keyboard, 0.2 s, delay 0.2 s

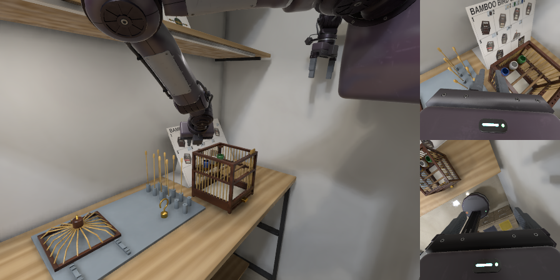R 461 -41 908, 0 100 0, 86 0 51, 110. L -54 224 756, -15 66 74, 98 -1 21, 24. Base. Camera 487, 1 27 96, 100 -4 0

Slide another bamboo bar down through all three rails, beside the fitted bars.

L> a12 s2 q2
